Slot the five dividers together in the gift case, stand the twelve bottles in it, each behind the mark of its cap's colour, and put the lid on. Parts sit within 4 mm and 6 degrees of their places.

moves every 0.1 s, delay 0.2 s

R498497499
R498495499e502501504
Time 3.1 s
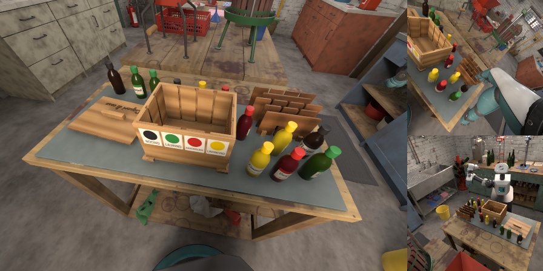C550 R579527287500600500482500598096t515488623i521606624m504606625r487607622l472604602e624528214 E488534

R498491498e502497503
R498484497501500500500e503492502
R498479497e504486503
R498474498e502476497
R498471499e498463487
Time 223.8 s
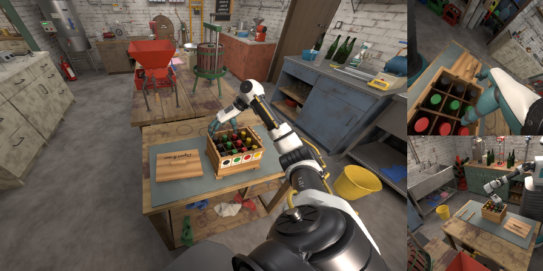C542 R527616382500600500401500485096t515488623i523606624m506607625r490540566l479539559e576592318 E465540

B474469565
B473467568
B473466570
B473466571
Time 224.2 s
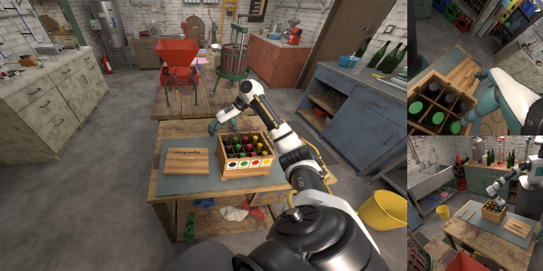C542 R527616382500600500401500485096t515488623i523606624m506607625r490540566l479539559e576592318 E465540

B472466572
B472466571
B472466570
B473467568
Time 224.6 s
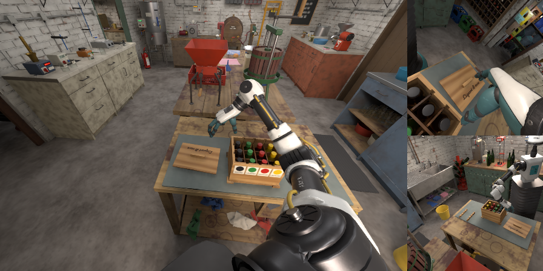C542 R527616382500600500401500485096t515488623i523606624m506607625r490540566l479539559e576592318 E465540

B474468565
B476470561
B477472558
B479475553
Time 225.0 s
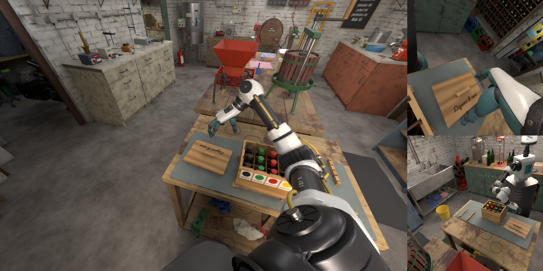C542 R527616382500600500401500485096t515488623i523606624m506607625r490540566l479539559e575592318 E465540

B481479546
B484481541
B486484534
B489487527
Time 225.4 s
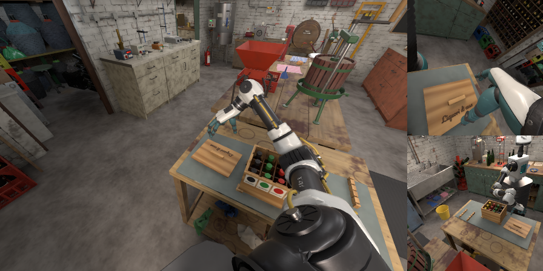C542 R526616381500600500401500485096t515488623i523606624m506607625r490540566l479539559e575592318 E465540

B492491519
B495495512
hold
hold
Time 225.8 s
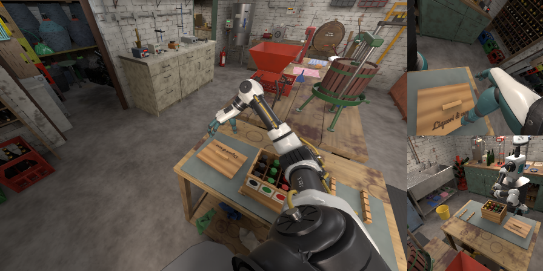C542 R526616382500600500401500485096t515488623i523606624m506607625r490540566l479539559e575592318 E465540

hold
hold
hold
hold
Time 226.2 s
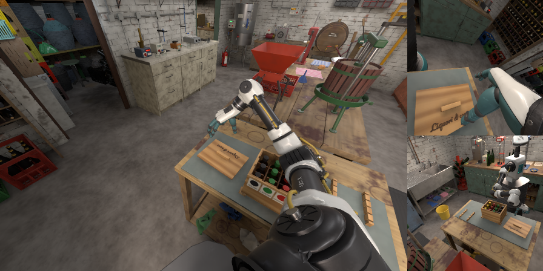C542 R527616381500600500401500485096t515488623i523606624m506607625r490540566l479539559e576592318 E465540

hold
hold
E498501
E482504
E454510
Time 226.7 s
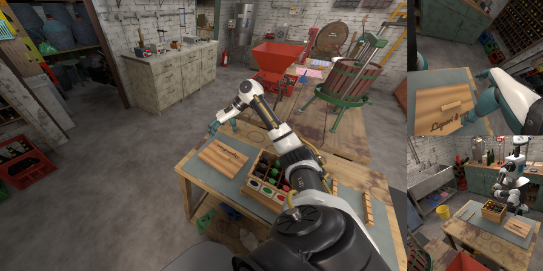C542 R527616382500600500401500485096t515488623i523606624m506607625r490540566l479539559e576592318 E465540

E427516
E415518
E426516
hold
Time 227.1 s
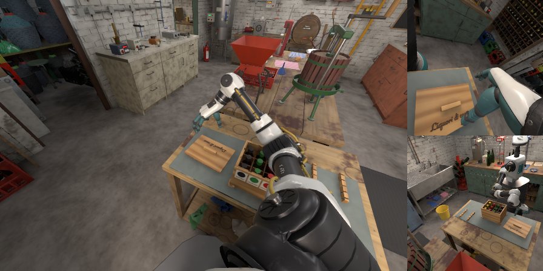C544 R503616384500600500405500469096t515488623i523606624m506607625r490540566l479539559e561592329 E457542

hold
hold
hold
hold
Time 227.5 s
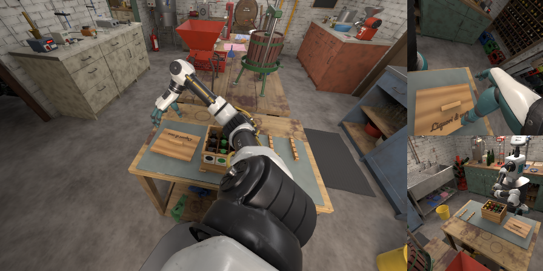C547 R464615380500600500415500447096t515488623i523606624m506607625r490540566l479539559e534591341 E442546

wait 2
R501502499500499500500t500508501i500492501m500491500
R503507500501497501500t500511501i500488501m500488500
R504513501503492504500t500515501i500487500m500488500
R505517502504487506500t500513500i500489500m500488500
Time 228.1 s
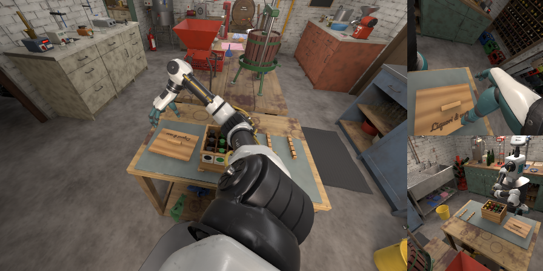C547 R463615380500600500416500446096t515490624i523603625m506604625r490540566l479539559e533591342 E442546

R505518501505484507500t500513500i500488500m500488500
R504519501505484507500t500513500i500488500m500488500
R504519500505484507500t500513500i500489500m501488500
R504519500505484506500t500511500i500488500m501488500
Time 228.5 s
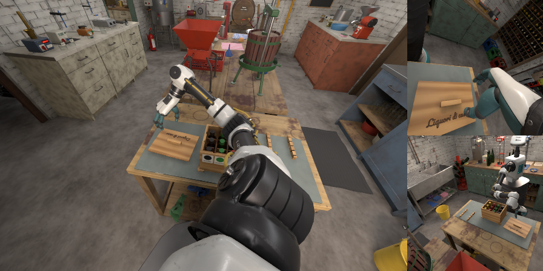C547 R464622381493600504426498433065t515507624i523586626m506588625r490540566l479539559e535592341 E442546

R504519500506483506500t500509500i500489500m500488500
R504519500506483507500t500503500i500495500m500495500
R503519500505484507500t500502500i500497500m500496500
R503519500505484507500t500499500m500499500
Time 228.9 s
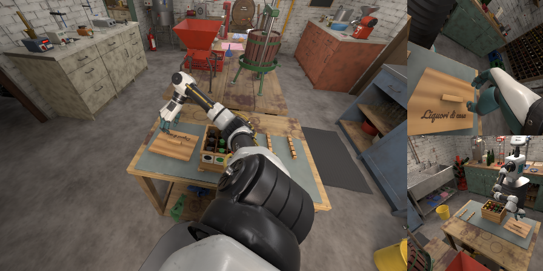C547 R465629382484598508440497420038t515520624i523573626m507574625r490540566l479539559e534595339 E442546

R502519500505485506500t501504499i500496499m500497499r500500499
R502519499505486506500t500503500i500499500m500499500r499500500
R501516499t501505499i500498499m500498499r500500499
R501512499501496501500t500499500i500501500m500501500r500500501
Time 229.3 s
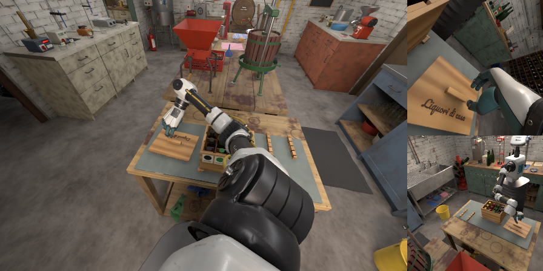C547 R466639383471595510463499407030t515523624i523568625m506569625r490540566l479539559e531598338 E442546

Rt500500501m500500501
R500500498t500499501m500500501
hold
hold
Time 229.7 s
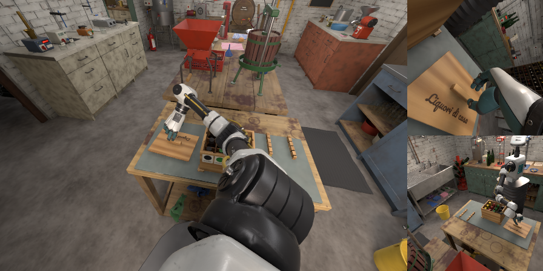C547 R466644383467594509471499404027t515525624i523567625m506568625r490540566l479539559e529600337 E442546

hold
R501504499
R501510499
R501517498501500500500
R500519498t500506500i500497501m500494500
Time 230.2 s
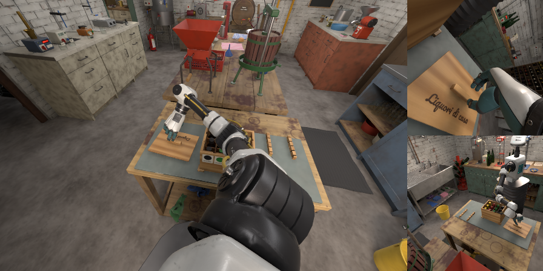C547 R466645383467594510471500404027t515526625i523567625m506568626r490540566l479539559e529600337 E442546

R501517498
R500511499t500506500i500495500m500494500
R500505499t500506500i500493500m500494500
Rt500501500i500494500m500499500
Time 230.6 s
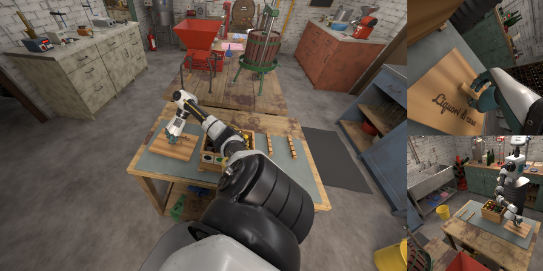C547 R466652383467594510471500404020t515530625i523566626m506563626r490540566l479539559e527603335 E442546

Ri500494499
Rt500508498i500497499m500496498r500500499
Rt501517495i499495498m499492497r500500497l500501498
Rt502524492i499492497m499490496l501500497
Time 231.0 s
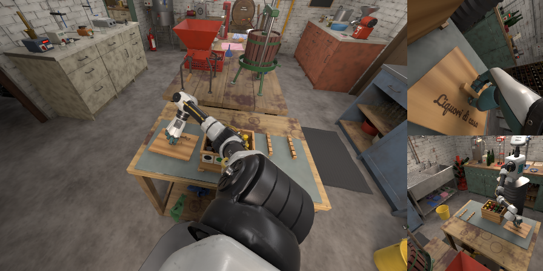C547 R466654383467594510471500404016t515530625i523561626m507561626r490540566l479539559e526603335 E442546

Rt502524491i499490496m499490495r500500497l501500497
R500495498r500500497l501500498
R500488498t502522492m500489495r500500497l500500498
R499481500500503500500r500500497l500500498
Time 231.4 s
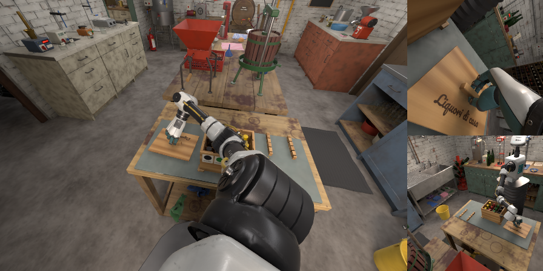C547 R466654383467594510471500404012t515532625i524560625m506560625r490540563l479539556e526603335 E442546

R497476502500507500500
R495477503500512500500r500501497l500501498
R495480503500517500500
R496484503500519500500
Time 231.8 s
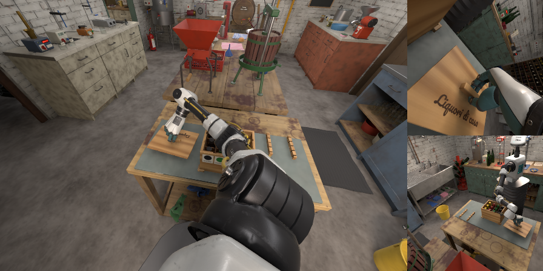C547 R465648384468594512465500406012t515533625i524560625m507560625r490540560l479539554e529601336 E442546

R497486502500520500500t502522492r500501498l500501498
R497487502499520500500
R497488502499521500500
R498488502499521500500r499501499l500501499
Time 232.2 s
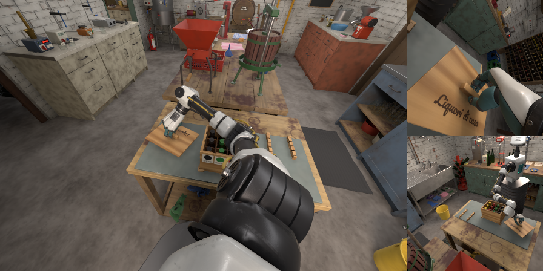C547 R464643386473594520441500419012t515533625i524560625m507560625r490541557l478541552e537599336 E442546

R498487502500520500500
R498487502500520499500
R498487502500520499500
R499488502499521500500
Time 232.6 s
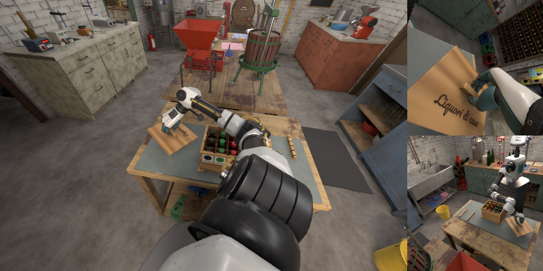C547 R463639388480595525421500439012t516533625i525560625m507560625r490542556l478542551e545595336 E442546

R499488502499520500500
R499487502499520500500
R499487502500520499500
R499487502500521499500
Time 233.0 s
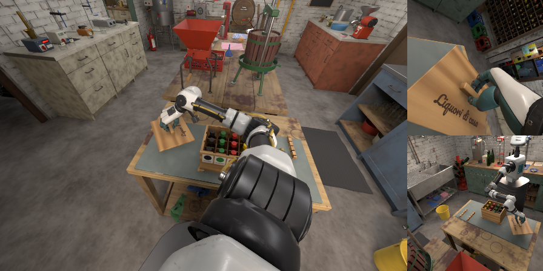C547 R463635389488595529407500463012t516533625i525560625m507560625r490542556l478542551e551591336 E442546

R499487502500521499500
R500487502500521499500
R500488502500520499500t503522492r500501500
R500488502500520500500
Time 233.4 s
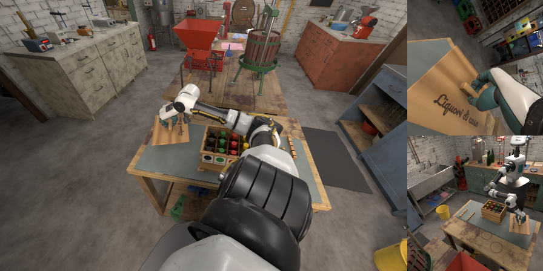C547 R463630391498595530400501492012t516533625i525560625m507560625r490542556l478542551e553590336 E442546

R500487502500520500500
R501488502499521499500
R500488501499520499500
R500488502500520499500
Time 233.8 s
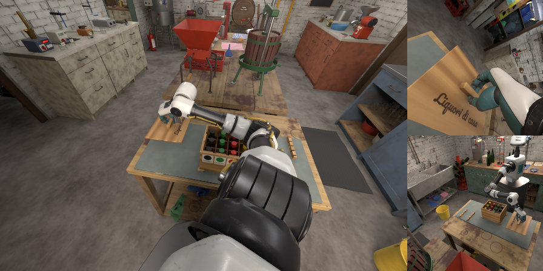C547 R463627392506595530401501516012t516533625i525560625m507560625r490543556l478542551e552593335 E442546

R501487502501520499500
R501487502500521499500
R502487502500520499500
R502488502500520499500
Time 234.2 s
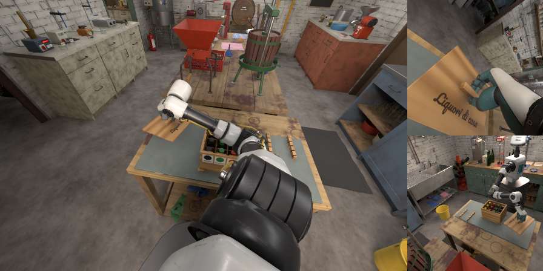C547 R464622393516595525412502547012t516533625i525560625m507560625r490543556l478542551e544601332 E442546

R502488502500520499500
R502488502500520499500
R502487502501520499500
R502487502501520499500
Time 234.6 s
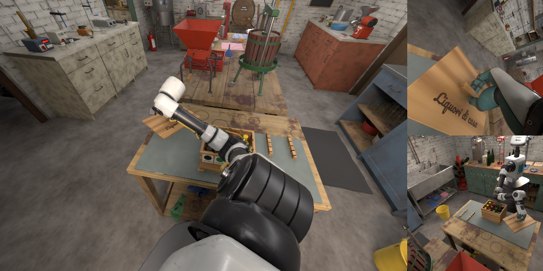C547 R465619394522595520426503567012t517533625i525560625m507560625r490543556l478542551e532608330 E442546

R503487501500520499500
R503488502500520499500
R504487502500521499500
R505485503500519499500
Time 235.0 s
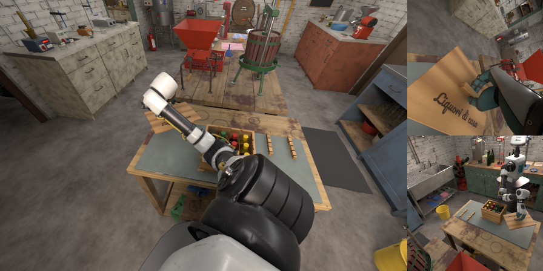C547 R467614396528595512451504587012t517533625i525560625m507560625r490543556l478542551e519611328 E442546

R507480504500518499500
R508478504500513499500
R509478504
R508485503
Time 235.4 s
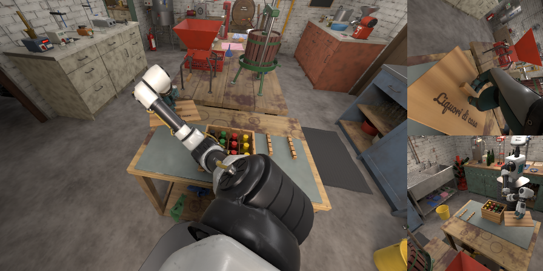C547 R469609397531595504475505597012t517533625i525560625m507560625r490543556l478542551e508610328 E442546

R505494501
R502501499
hold
hold
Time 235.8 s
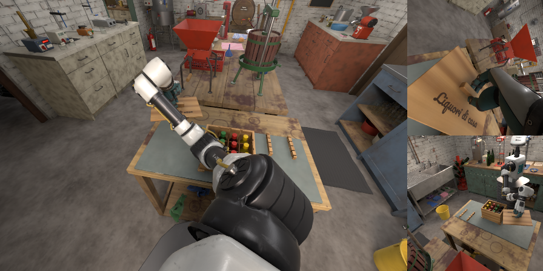C547 R472605399532595503478505597012t517533625i525560625m507560625r490543556l478542551e507607331 E442546

hold
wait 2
B499502496
B496508485
B492517470
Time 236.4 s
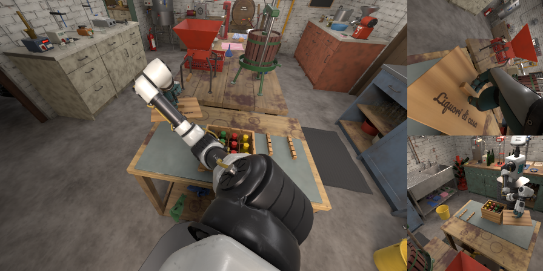C547 R472606399532595503477505597012t517533625i525560625m507560625r490543556l478542551e508607331 E442546

B488526455
B486533443
B484537435
B483539431
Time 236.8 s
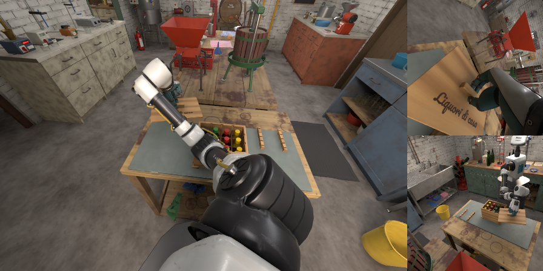C547 R472606397532595502477505597012t517533625i525560625m507560625r490543556l478542551e510607326 E442546

B484538433
B485535439
B487530446
B490523458
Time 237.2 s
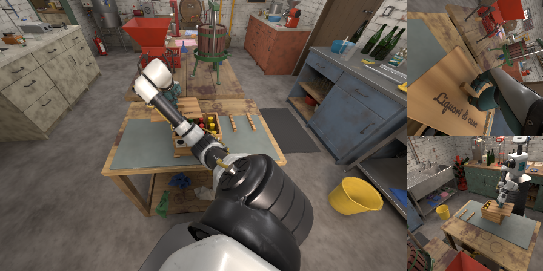C547 R472605399532595503477504597012t517533625i525560625m507560625r490543556l478542551e507607331 E442546

B494515473
hold
Rt501522492i497489496
hold
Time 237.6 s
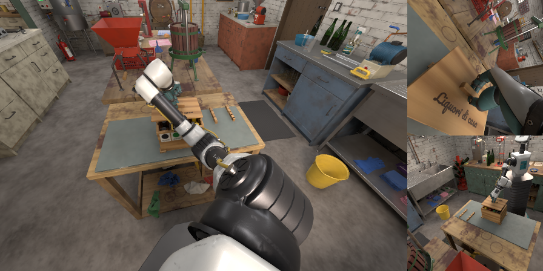C547 R472605400531595503477504597012t517533625i525560625m507560625r490543556l478542551e508607332 E442546

hold
hold
hold
hold
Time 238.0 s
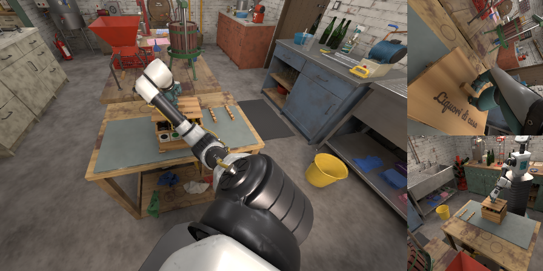C547 R472606399532595502478505597012t516533625i523561625m507560625r490543556l478542551e508607330 E442546

hold
hold
hold
hold
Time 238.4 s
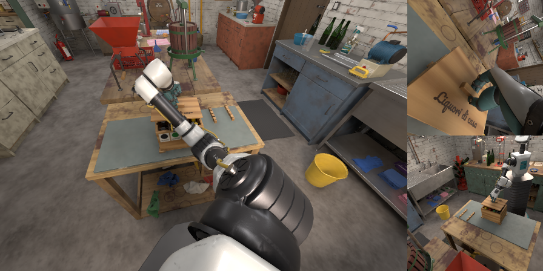C547 R472606399532595503477505597012t516533625i523561625m507560625r490543556l478542551e508607331 E442546

R501500497
R501504497499499501500
R502510497499498501500
R502512497499497501500t500522492
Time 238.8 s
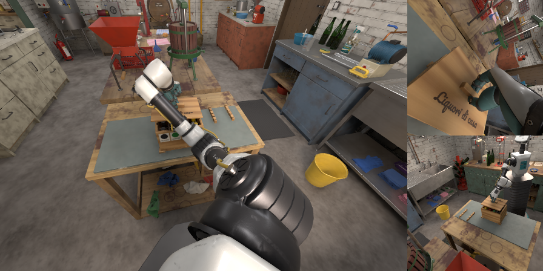C547 R472606399532595503477505597012t516533625i523561625m507560625r490543556l478542551e508607330 E442546

R502511496499498501500
R501507497499498501500
R501506498
R500508498
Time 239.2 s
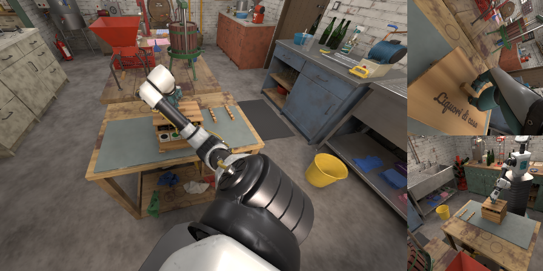C547 R473612398530595502474506596012t516533625i523560625m507560625r490543556l478542551e513609330 E442546

R500509498
R500508498
R501504499i499490497
R501500500
